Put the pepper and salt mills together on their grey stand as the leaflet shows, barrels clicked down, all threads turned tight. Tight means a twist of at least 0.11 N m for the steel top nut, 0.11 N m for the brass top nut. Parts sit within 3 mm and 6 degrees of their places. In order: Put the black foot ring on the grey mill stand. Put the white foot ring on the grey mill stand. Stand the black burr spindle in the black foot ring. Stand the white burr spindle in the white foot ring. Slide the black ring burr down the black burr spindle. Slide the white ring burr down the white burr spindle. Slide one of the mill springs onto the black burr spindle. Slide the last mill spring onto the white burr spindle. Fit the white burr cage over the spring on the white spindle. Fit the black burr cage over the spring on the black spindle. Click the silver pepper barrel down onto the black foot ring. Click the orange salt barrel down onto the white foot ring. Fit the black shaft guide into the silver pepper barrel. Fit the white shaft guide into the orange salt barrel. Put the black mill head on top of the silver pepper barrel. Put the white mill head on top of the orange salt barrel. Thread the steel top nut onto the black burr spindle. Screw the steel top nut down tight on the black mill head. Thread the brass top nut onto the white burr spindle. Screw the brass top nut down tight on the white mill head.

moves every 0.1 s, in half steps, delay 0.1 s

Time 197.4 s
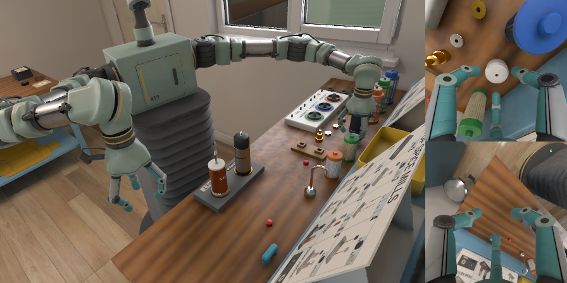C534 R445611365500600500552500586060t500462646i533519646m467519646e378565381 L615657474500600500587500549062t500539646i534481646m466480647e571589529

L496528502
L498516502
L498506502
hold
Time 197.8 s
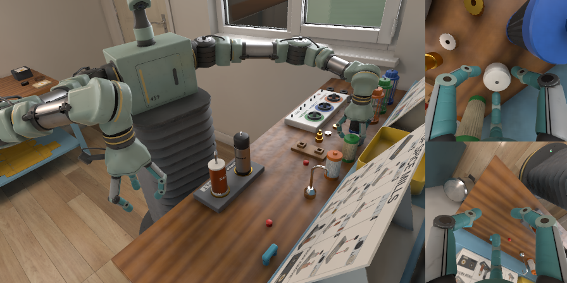C534 R445611365500600500552500586060t500462646i533519646m467519646e378565381 L615663474501600500587499548062t500539646i534481646m466480647e571592529

hold
hold
Lt500496500i496502500m504503500
hold
Lt500496500i496502500m504502500
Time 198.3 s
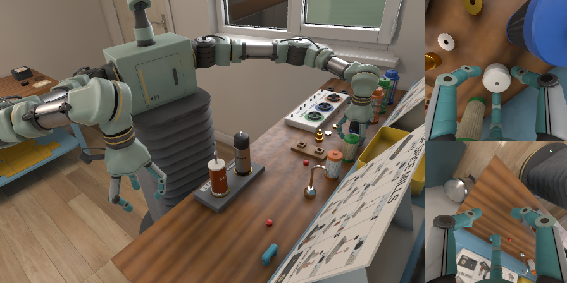C534 R445611365500600500552500586060t500462646i533519646m467519646e378565381 L615663474501600500587500549058t500537646i532482646m468482647e571592529

Lt500496500i496502500m504502500
Lt500496500i496502500m504502500
Lt500496500i496502500m504502500
Lt500501500i496502500m504502500
Lt500497499i496503498m505503498
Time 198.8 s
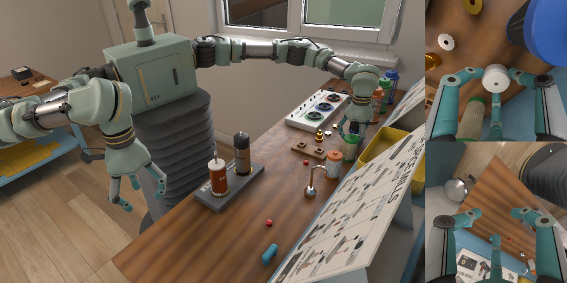C534 R445611365500600500552500586060t500462646i533519646m467519646e378565381 L615663474501600500587500549048t500532647i528484647m472484647e571592529

Lt500492497i491506496m510506496
Lt500488496i486508494m514508494
L496484500i487507495m513507495
L494460500t500489497
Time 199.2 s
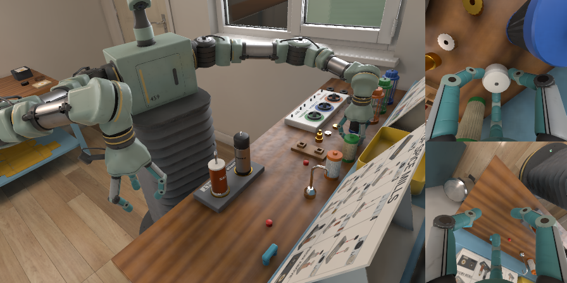C534 R445611365500600500552500586060t500462646i533519646m467519646e378565381 L615663474501600500587500549046t500532646i527485646m474485646e571592529

L488428496
L476396492500502500500
L456378481
L435374471500504500500
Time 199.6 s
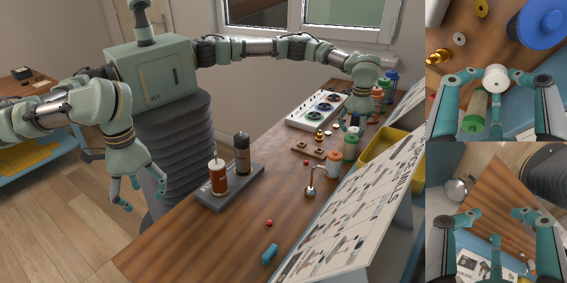C534 R446611365500600500552500586060t500462646i533519646m467519646e378565381 L613652473501600500588500548045t500531646i527485646m474485646e571588530

L417384462500504500500
L401396456500506500500
L391408450500506502500
L383420446
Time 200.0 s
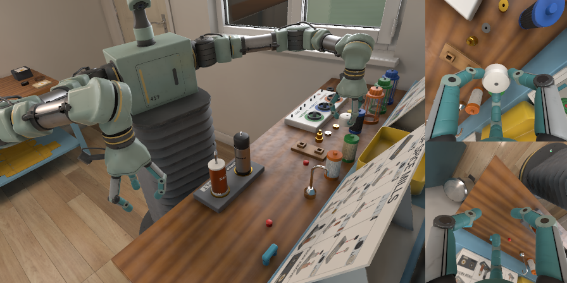C534 R445611365500600500552500586060t500462646i533519646m467519646e378565381 L600634467501600499589499546045t500531646i527485646m474485646e571580532

L377430444500506502500
L373438444
L371444442500506500500
L369448439
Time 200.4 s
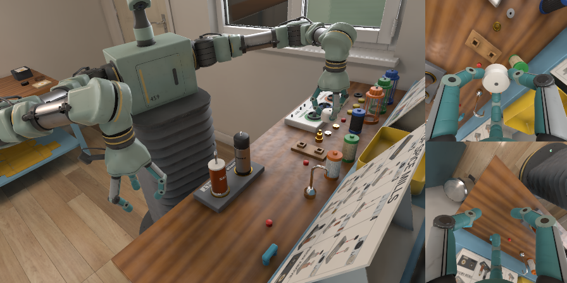C534 R445611365500600500552500586060t500462646i533519646m467519646e378565381 L580623458501600499590500543045t500531646i527485646m474485646e571575528

L367454439500506500500
L367458439
L367462439500506502500
L367466439500506502500
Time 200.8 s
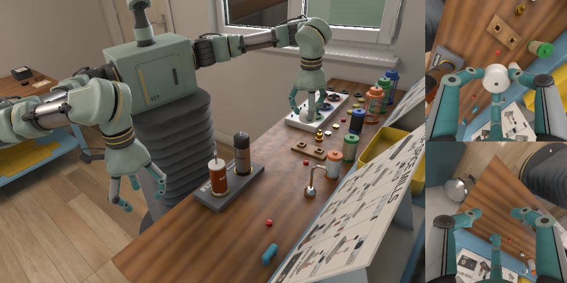C534 R445611365500600500552500586060t500462646i533519646m467519646e378565381 L559616448501600499591499541045t500531646i527485646m474485646e570571518

L367468439
L365470439500506500500
L365470439
L365470437500506500500
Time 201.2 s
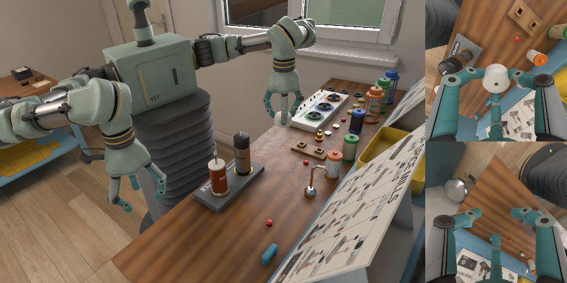C534 R445611365500600500552500586060t500462646i533519646m467519646e378565381 L537611438501600500593499538045t500531646i527485646m474485646e566569502

L365472439500506502500
L365474437
L365476439500506502500
L365480439
